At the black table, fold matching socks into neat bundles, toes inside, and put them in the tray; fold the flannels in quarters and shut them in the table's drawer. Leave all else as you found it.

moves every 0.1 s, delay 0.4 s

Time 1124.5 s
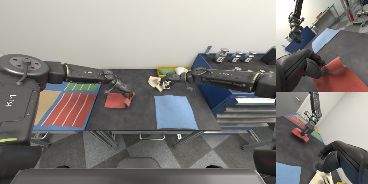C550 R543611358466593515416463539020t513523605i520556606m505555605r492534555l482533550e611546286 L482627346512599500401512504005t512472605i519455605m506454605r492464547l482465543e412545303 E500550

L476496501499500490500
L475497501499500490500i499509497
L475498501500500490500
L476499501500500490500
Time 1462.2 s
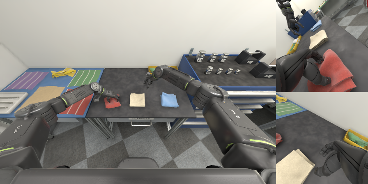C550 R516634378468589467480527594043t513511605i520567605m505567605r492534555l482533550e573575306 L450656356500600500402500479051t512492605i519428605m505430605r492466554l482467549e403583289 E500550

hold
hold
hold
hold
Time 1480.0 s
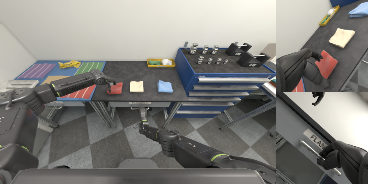C550 R506686356494562578496422562000t514535603i521544605m505539603r492534551l482533545e538616273 L451631370499600495475495403074t513504604i520417606m505417606r492466555l482467550e399568292 E500550

R500497494t502530481r500501498l500501499
R500496490500500500500
R500496486499500500500
R500496484
R500496483498499500500
R500496481498499500500t502530482m499490494r499501499l500501499
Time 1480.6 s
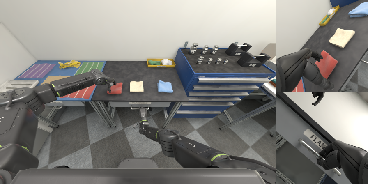C550 R506686355494562578496422562000t514535603i521544605m505539603r492534548l482534544e540617273 L451631370499600495475495403074t513504604i520417606m505417606r492466555l482467550e399567292 E500550

R500496480497499499500
R500496478
R500496477497500500500
R500496476497500500500
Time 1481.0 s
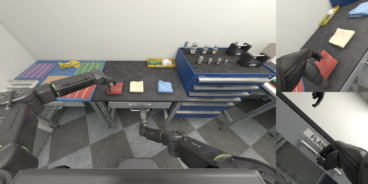C550 R506686351494564577496423563000t514535603i521543605m505539603r492534548l482534543e548618272 L451631370499600495475495403074t513504604i520417606m505417606r492466555l482467550e399568292 E500550

R500496475497500500500t501530482m499491494r500501500
R500496475497500500500
R500496475497500500500
R501496475497499500500
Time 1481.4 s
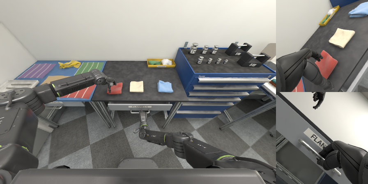C550 R506686344494566575495425566000t514535603i521543605m505539603r491535547l482535542e555619270 L451631370499600495475495403074t513504604i520417606m505417606r492466555l482467550e399568292 E500550

R501496476497499500500
R501496476e514503488
R501496477497500499500e512504487
R501496479e511504486
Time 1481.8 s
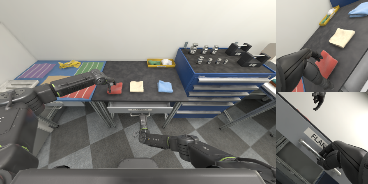C550 R506686336494569572495428569000t513535603i521543605m504539603r491536547l482535542e560620268 L451631370499600495475495403074t513504604i520417606m505417606r492466555l482467550e399568292 E500550

R501496480498500499500e511504486
R501496482498500500500e510504487
R501496483498500500500e509502489
R501496485
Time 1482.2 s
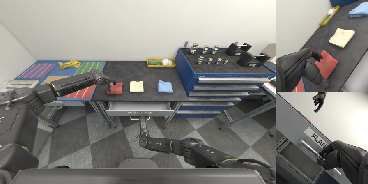C550 R506686329495571570495430571000t513535603i521543605m504539603r491536547l482535542e564622264 L451631370499600495475495403074t513504604i520417606m505417606r492466555l482467550e399568292 E500550

R501496488
hold
hold
Rt500530482m500492495
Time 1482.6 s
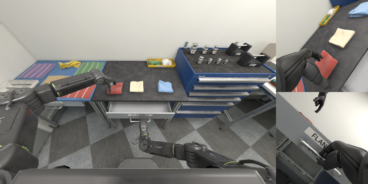C550 R506686324495573568495432573000t513535603i521543604m504539603r491536547l482535542e566623260 L451631370499600495475495403074t513504604i520417606m505417606r492466555l482467550e399567292 E500550

hold
hold
R501496495499500500500t499526486i496487494m499496498
R501496492t498523488i496488495m499498499e505501493
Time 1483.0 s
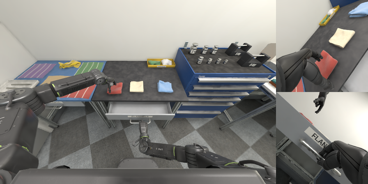C550 R506686323495573568495432573000t513535603i521543604m504539603r491536547l482535542e567623259 L451631370499600495475495403074t513504604i520417606m505417606r492466555l482467550e400568292 E500550

R501496489498500500500t497521490i498488495e506502489
R502496487t497519491e507502487
R501497486498499500500t497518492i497490496
R501498485t496518492i495492497m501499500
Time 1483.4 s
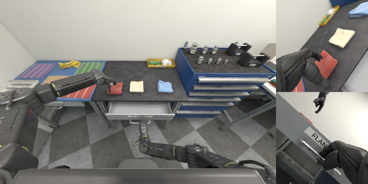C550 R506686323495573568495432573000t512535603i517544605m504540604r491536547l482535542e567623259 L451631370499600495475495403074t513504604i520417606m505417606r492466555l482467550e400568292 E500550

R501498484498499499500m501500500
R501498483t496517493i498491496
R501498482498500500500t497516493m499494496
R501499483498500500500i498491496m499494496e505502488 L501498498
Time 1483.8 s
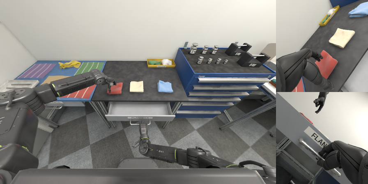C550 R506686320495575566495433574000t513534604i521543605m504540604r491536547l482535542e568624255 L451631370499600495475495403074t513504604i520417606m505417606r492466555l482467550e399568292 E500550

R501499483498500500500e505502486
R501499484498500500500e505502485
R501499484498499500500e505501487
R501499485498499500500
